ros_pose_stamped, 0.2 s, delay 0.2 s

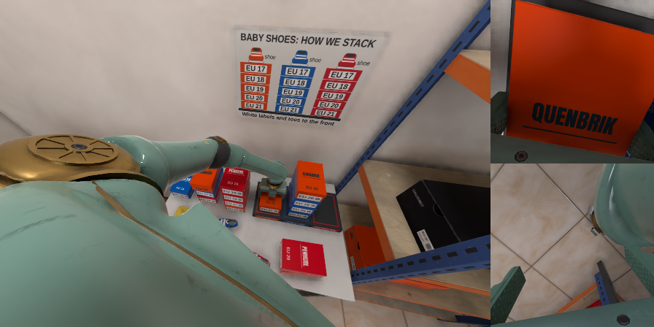R 26 -310 561, 0 0 -100, 1 100 0, 110. L 465 210 777, 0 -1 -100, 50 -87 1, 98. Base. Head 41 50. Camera 87 50 1506, 48 42 -77, 65 -76 0
right_pose: {position: {x: 0.0261, y: -0.3102, z: 0.5608}, orientation: {x: 0.006, y: 1.000, z: 0.002, w: 0.000}}
right_gripper: {position: 0.1100}
left_pose: {position: {x: 0.4646, y: 0.2103, z: 0.7766}, orientation: {x: 0.966, y: 0.258, z: 0.001, w: 0.004}}
left_gripper: {position: 0.0978}
base: {forward: 0.0000, left: 0.0000, turn_left: 0.000}
head: {pan: 0.714, tilt: 0.880}

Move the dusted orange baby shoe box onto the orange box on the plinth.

right_pose: {position: {x: 0.0260, y: -0.3100, z: 0.5608}, orientation: {x: 0.006, y: 1.000, z: 0.003, w: 0.001}}
left_pose: {position: {x: 0.4647, y: 0.2111, z: 0.7734}, orientation: {x: 0.966, y: 0.259, z: 0.000, w: 0.003}}
left_gripper: {position: 0.1098}
